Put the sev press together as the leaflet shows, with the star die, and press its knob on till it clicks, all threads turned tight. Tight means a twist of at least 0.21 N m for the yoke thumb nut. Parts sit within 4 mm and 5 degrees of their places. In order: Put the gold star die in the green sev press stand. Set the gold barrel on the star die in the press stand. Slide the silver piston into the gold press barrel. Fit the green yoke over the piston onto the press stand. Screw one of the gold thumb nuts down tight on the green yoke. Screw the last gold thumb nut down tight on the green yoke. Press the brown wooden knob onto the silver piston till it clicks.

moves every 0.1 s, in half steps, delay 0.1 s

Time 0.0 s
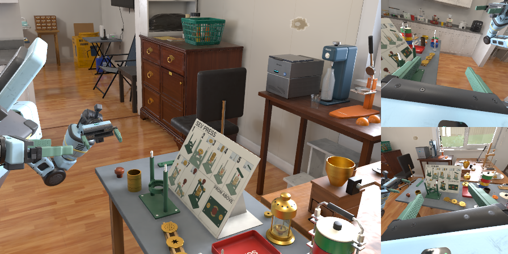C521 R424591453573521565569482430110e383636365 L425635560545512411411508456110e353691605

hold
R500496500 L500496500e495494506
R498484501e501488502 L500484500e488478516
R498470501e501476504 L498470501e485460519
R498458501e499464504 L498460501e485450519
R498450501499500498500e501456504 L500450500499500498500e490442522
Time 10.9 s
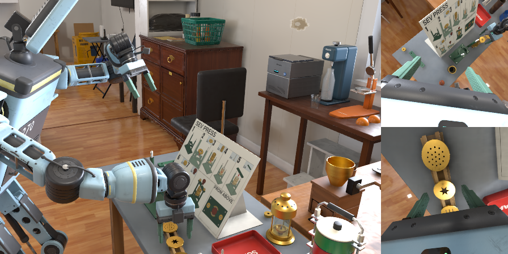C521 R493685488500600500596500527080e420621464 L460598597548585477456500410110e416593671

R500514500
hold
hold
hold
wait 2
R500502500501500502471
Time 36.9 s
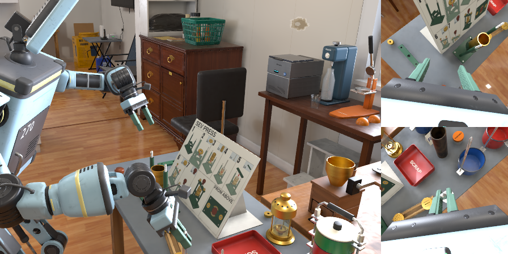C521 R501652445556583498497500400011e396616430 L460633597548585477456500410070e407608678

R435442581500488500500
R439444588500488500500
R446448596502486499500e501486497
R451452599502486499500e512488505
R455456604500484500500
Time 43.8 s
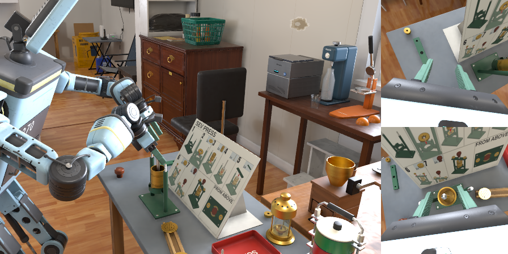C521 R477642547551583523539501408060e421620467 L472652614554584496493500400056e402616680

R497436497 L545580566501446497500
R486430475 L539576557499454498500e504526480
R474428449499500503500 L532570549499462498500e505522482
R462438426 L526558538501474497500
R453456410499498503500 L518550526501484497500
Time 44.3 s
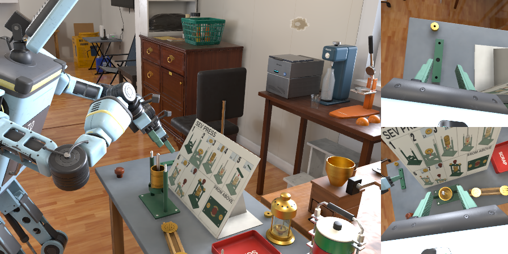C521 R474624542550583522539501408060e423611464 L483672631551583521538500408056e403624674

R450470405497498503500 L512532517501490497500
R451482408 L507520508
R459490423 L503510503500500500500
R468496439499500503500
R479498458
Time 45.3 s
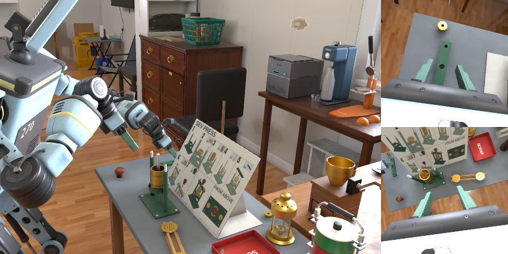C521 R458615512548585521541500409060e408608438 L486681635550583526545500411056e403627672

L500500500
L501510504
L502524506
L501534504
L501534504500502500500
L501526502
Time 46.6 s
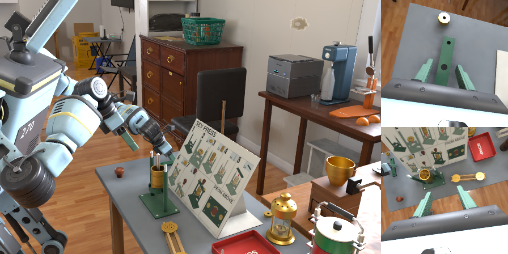C521 R458615512548585521540500409060e408608438 L487689637550583525544500410056e402630671

L500500500500500500460
L500500500500500500460
L500500500500500500465
hold
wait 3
L500488500
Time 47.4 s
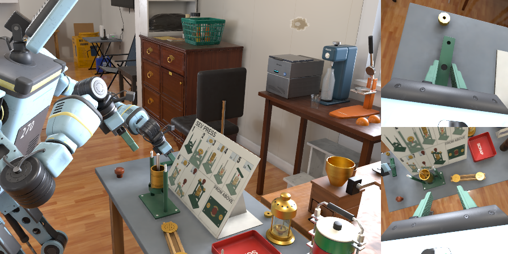C521 R458615512548585521540500409060e408608438 L487689637550583525544500410030e402630671

L498472501
L493448498500502500500
L482430495501506502500
L472414484500518506500
L466402471499530509500e499452532
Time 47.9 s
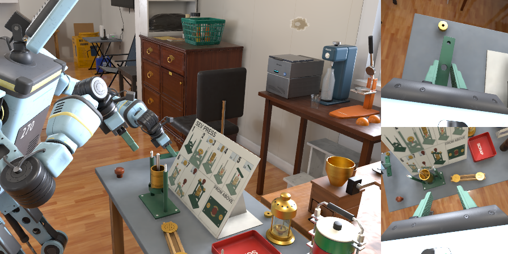C521 R458615512548585521541500409060e408608438 L484677636550583523541501409030e401627674

L466400452499540511500e505450524
L468404437500548513500e512456511
L474408424499556511500e521462500
L478416415497560511500e526468490
L481422405496562508500e533472479
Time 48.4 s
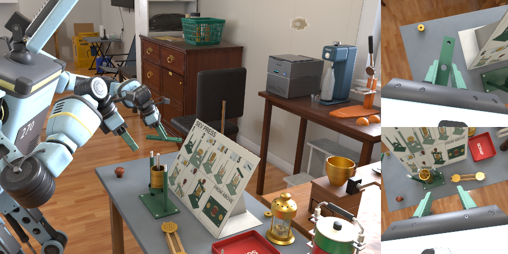C521 R458615512548585521540500409060e408608438 L475652620546589501499502400030e403615679

L486424400495564504500
L488436395494566502500
L494438391493564498500
L499446389492560494500
L503452388491556492500
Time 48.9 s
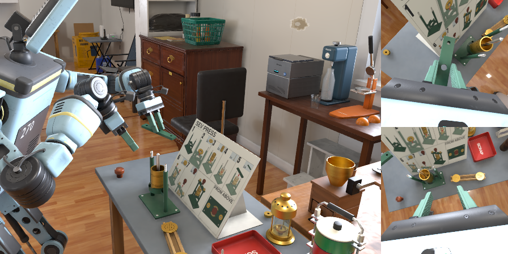C521 R458615512548585521540500409060e408608438 L473634591536589472442498418030e414609670

L508464391493548490500
L512476398493540490500
L517490413493532492500
R500500500 L520498429494522494500
L519506446497514497500
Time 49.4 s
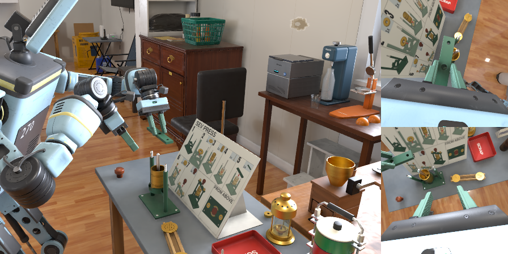C521 R458615512548585521540500409060e408608438 L476628564528584454415499447030e425608653

L517510461497508499500
L514508477
L509506489499500498500
L505502494
hold
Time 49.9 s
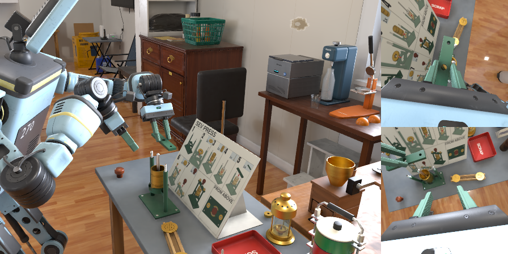C521 R458615512548585521540500409060e408608438 L480630556527583451412500452030e428609644

hold
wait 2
L495498491
L490500482
L487504471498500501500
L485510465
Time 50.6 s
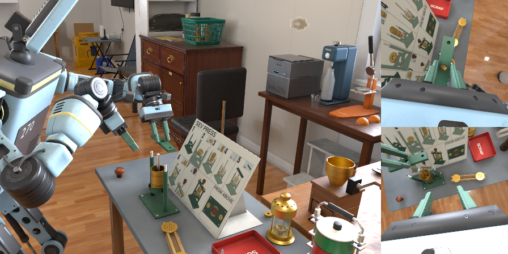C521 R458615512548585521540500409060e408608438 L479630554527583451413500452030e428609643

L486518469
L489526478
L492526488
L497522497
L500516500
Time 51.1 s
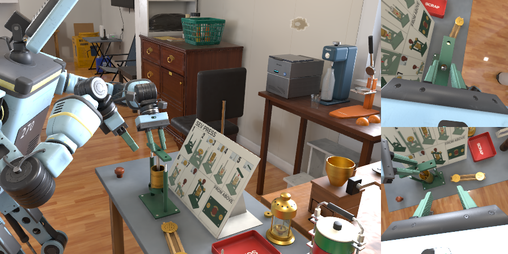C521 R458615512548585521540500409060e408608438 L476636547527583450412499452030e428612639

L500512500
hold
L501500502
hold
hold
hold
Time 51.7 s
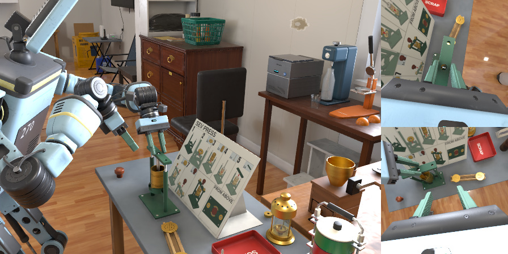C521 R458615512548585521540500409060e408608438 L477639547527583450412499452030e428614639

L500500500
L500504500
L498508501
L498510501
L500510500
L500510500
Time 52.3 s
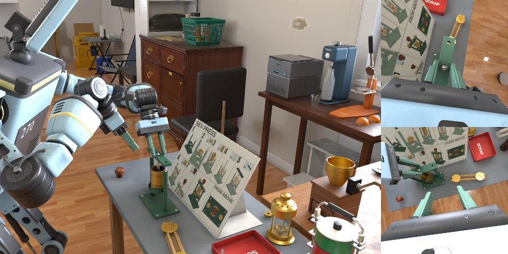C521 R458615512548585521540500409060e408608438 L476641547527583450412499452030e427615639

L499510498
L500510500
L500508500
L500510500
L500510500
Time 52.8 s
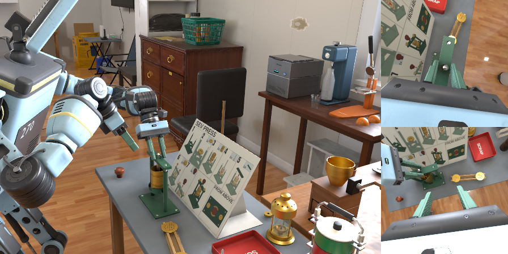C521 R458615512548585521540500409060e408608438 L477644547527583450412499452030e427616639

L500510500
L500510500
L500510500
L500508500
L500508500
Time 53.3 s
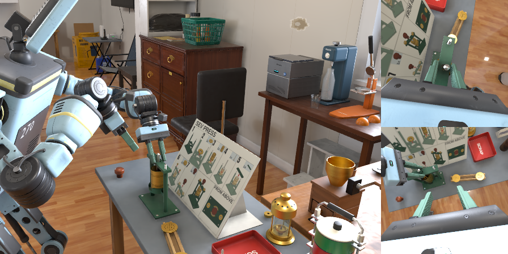C521 R458615512548585521540500409060e408608438 L477647547527583450412499452030e426618639

L500506500
L500498500
hold
hold
hold
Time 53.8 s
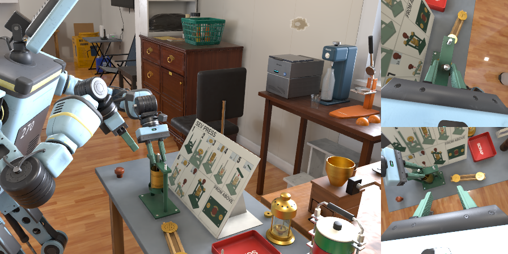C521 R458615512548585521540500409060e408608438 L477647547527583450412499452030e426618640

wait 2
R496494489500506500500 L500498500500500500540
R492486473500514500500 L500500500
R487476450499530503500e486468475
R481468433499546504500e479440465 L500500500
R479466431499548504500e474430462 L500488500
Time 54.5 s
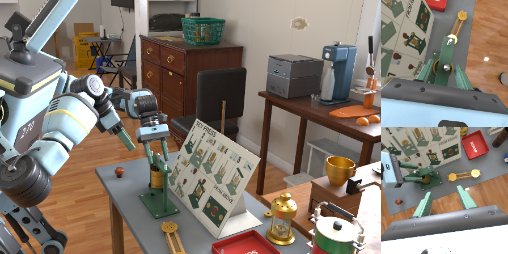C521 R456612506550585515529500404060e407605435 L477647547527583450412499452058e426618640

R481470439499540503500e471438467 L500474500
R487480458499526503500e478458477 L498458501
R492488475501512502500e483474486 L498444501
R496496489501504502500 L499438504
L498434515500496500500
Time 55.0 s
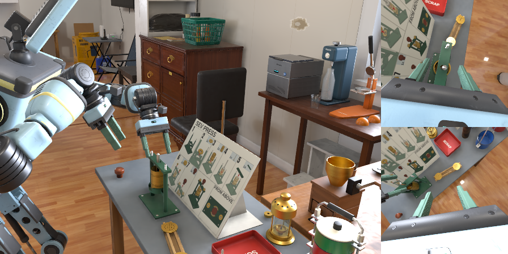C521 R452606492550587499499500400060e400591428 L476639547527583450412499452070e428614639

R500500500 L492436549501486502500
L489438581503474501500
L486446603503460501500
L482456612501452502500
L482466617501446504500
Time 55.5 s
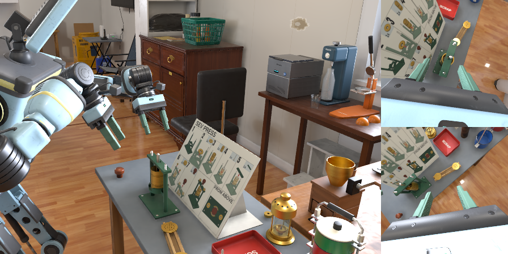C521 R452605492550587499498500400060e400591427 L474621563535583457423499436070e426606650

L482470619504442505500
L481474621504440505500
L481476623503440503500
L480480624503442503500
L480482624503444503500
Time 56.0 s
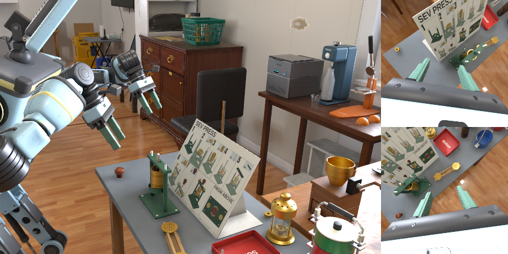C521 R452605492550587499498500400060e400591427 L468613596549585481467498406070e416600669

L478484620503452503500
L479486609503460503500e446472556
L482490591501470504500e448466549
L486492569501482502500e457478536
L491496547501490502500e470490524
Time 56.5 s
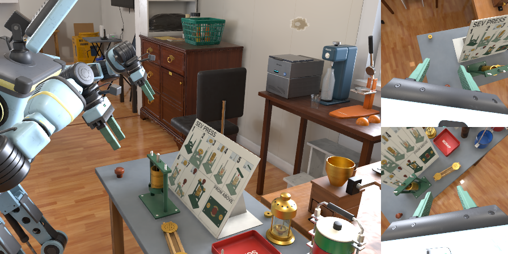C521 R452605492550587499498500400060e400591427 L462609626550586504508500400070e402594684

L496496526
L497498511
hold
hold
hold
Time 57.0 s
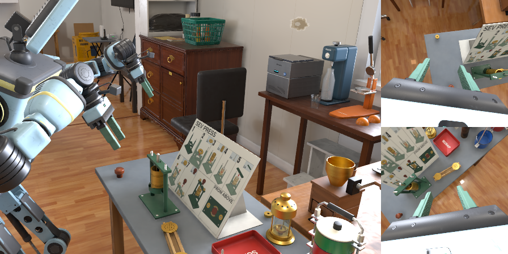C521 R452605492550587499498500400060e400591427 L461608633550587506513500401070e397593688

B500501500
B499504500
B499508499
B498513499
L501502504 B497517499
B496521499
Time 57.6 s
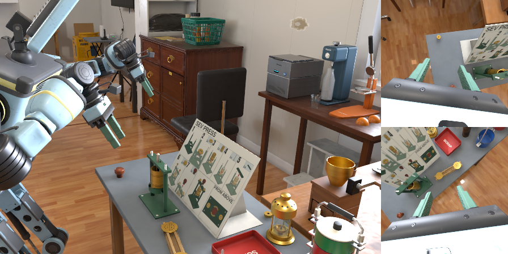C521 R451605495550587499498500400060e399591431 L460608636549587506512500401070e397593691

B496524499
B496527499
B495530498
B495533498
B494535498
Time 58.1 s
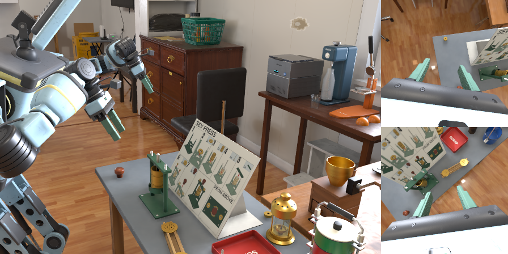C521 R449605510550587499497500400060e397591444 L459608651549587506512500401070e396593705

B494536498
B494537498
B494537498
L500500500 B494537497
B494537497
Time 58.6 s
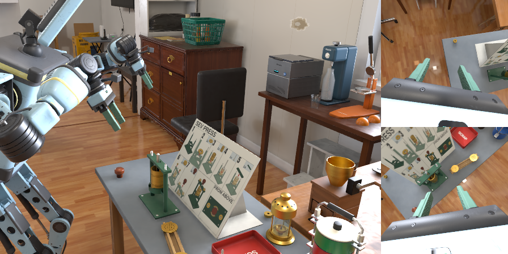C521 R445605529550587498497500400060e393591464 L456608670550587505511500401070e394593725

B494536498
B494534499
B495532498
B495529498
B495527498
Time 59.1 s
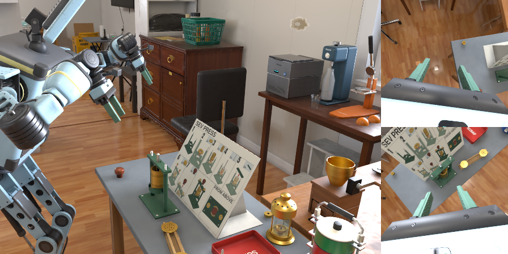C521 R442605547550587498496500400060e389591483 L454608688550587505510500401070e393593743

B496524499
B497520499
B498516499
B498512499
B498507500
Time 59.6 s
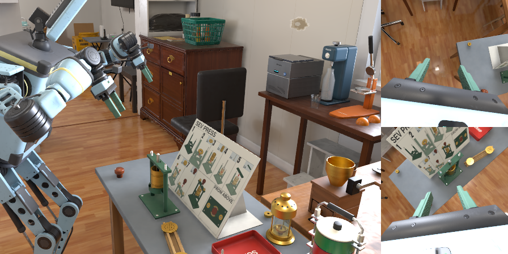C521 R441605558550587497495500400060e387591495 L454608699550587505510500400070e392593755

B499503500
B501502499
B503503497
B504506496
B506510494
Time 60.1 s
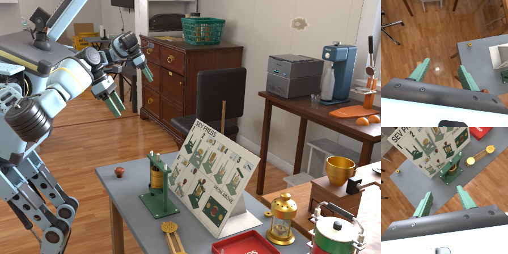C521 R441605559550587497495500400060e387591497 L454608700550587505509500400070e393593758

B508513492
B510515489
B512518488
B514520486
B516523484
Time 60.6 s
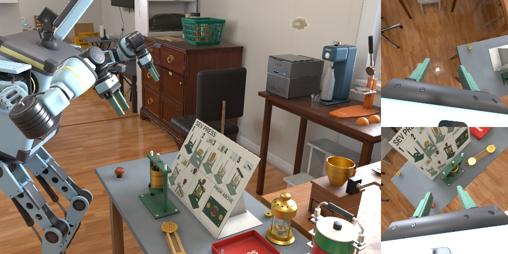C521 R444605563550587496491500400060e387591502 L463608703550587503505500400070e402593762

B517525483
B518527482
B520529480
B522531478
B523532477
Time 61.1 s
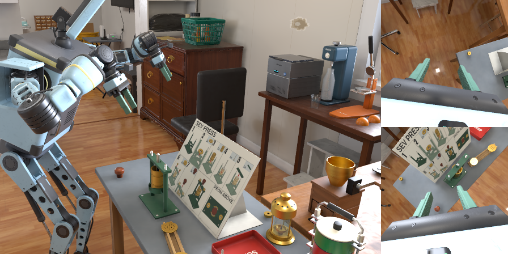C521 R450605569549587492484500401060e389591512 L479608707550587499498500400070e422593770

B523534476
B524535476
B525536475
B526537474
B526538474
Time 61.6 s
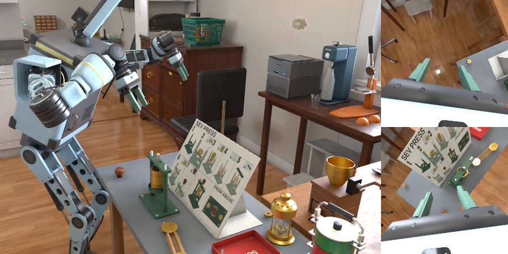C521 R458605576548587487475500403060e393591524 L500608711550587494489500401070e449593779

B527538473
B527538473
B527539473
B527538474
B526538474
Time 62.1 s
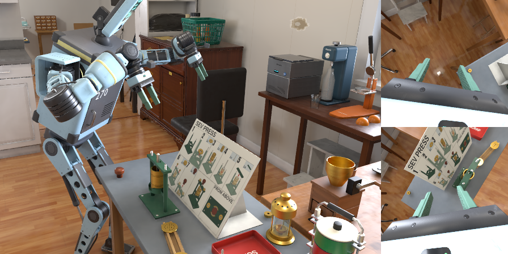C521 R469605583547587482465500406060e398591538 L524608713549587489479500402070e480593786

B526537474
B525536474
B525535475
B524534476
B522533478
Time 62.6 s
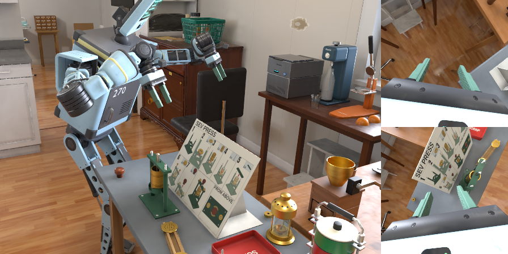C521 R479605588545587478456500410060e404591551 L547608712547587485469500405070e510593789

B521531479
B520529480
B519527481
B517525482
B516523484
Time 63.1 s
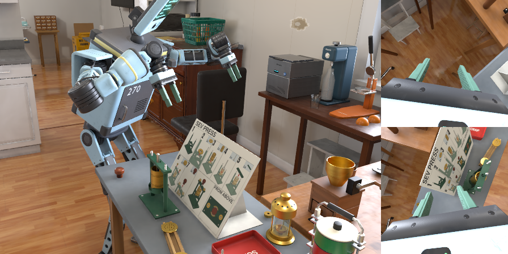C521 R488605591543587474449500414060e410591560 L565608710546587481462500408070e535593789

B514521486
B512518488
B510515489
B509513491
B507510493
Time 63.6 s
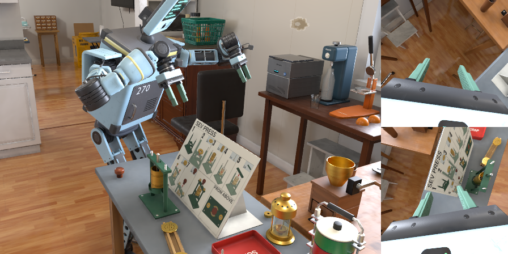C521 R494605593541587472445500417060e415591567 L577608708545587479457500410070e552593789

B504507495
B502504497
hold
hold
hold
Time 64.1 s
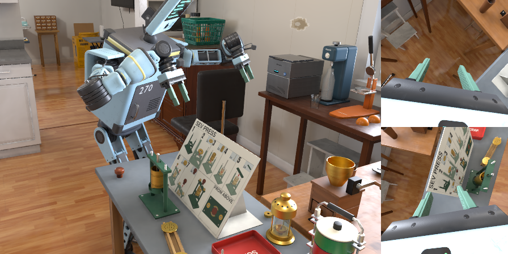C521 R495605594541587472444500417060e416591569 L579608707545587478456500410070e557593788

hold
R502510508501498502494
R505522517
R509542535502494506500
R513562548503488510500
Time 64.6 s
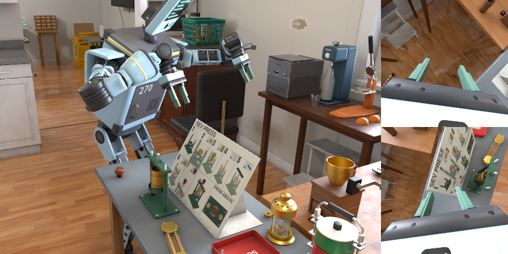C521 R496609596540587473445500417054e417592569 L579608707545587478456500410070e557593788

R517578562504484513500
R517586570505480515500
R517590574505478517500
R517592576506476521500
R517592574506474521500e556540525
